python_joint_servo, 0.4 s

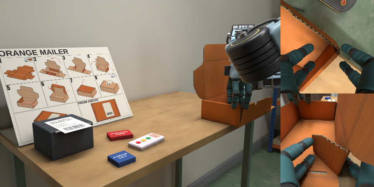R joints 7 27 -17 83 102 -71 -3, 444 -95 811, 9 95 -30, 100 -8 4, 47, tips 18 -32 131, 19 32 131, -19 31 131, -19 -32 131. L joints 48 37 -67 121 59 -102 13, 364 94 861, 1 -1 -100, -49 87 -1, 47, tips 19 32 131, 19 -31 130, -19 -32 131, -19 32 131. Torso joints 690. Base. Camera 120 947 1057, 60 -78 -19, -79 -61 -1
right.servo_j([0.130, 0.477, -0.304, 1.455, 1.783, -1.245, -0.059])
right.gripper.move(0.047)
right.move_thumb(0.018, -0.032, 0.131)
right.move_index(0.019, 0.032, 0.131)
right.move_middle(-0.019, 0.031, 0.131)
right.move_ring(-0.019, -0.032, 0.131)
left.servo_j([0.846, 0.637, -1.165, 2.104, 1.036, -1.772, 0.229])
left.gripper.move(0.047)
left.move_thumb(0.019, 0.032, 0.131)
left.move_index(0.019, -0.031, 0.130)
left.move_middle(-0.019, -0.032, 0.131)
left.move_ring(-0.019, 0.032, 0.131)
torso.move(0.690)
base.move(0.000, 0.000, 0.000)

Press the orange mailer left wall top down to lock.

right.servo_j([0.125, 0.473, -0.307, 1.449, 1.772, -1.237, -0.082])
right.gripper.move(0.032)
right.move_thumb(0.019, -0.032, 0.131)
right.move_index(0.019, 0.026, 0.130)
right.move_middle(-0.019, 0.032, 0.131)
right.move_ring(-0.019, -0.029, 0.131)
left.servo_j([0.751, 0.695, -1.071, 2.280, 0.920, -1.746, 0.698])
left.move_index(0.019, -0.031, 0.131)
left.move_middle(-0.019, -0.032, 0.130)
left.move_ring(-0.019, 0.031, 0.131)
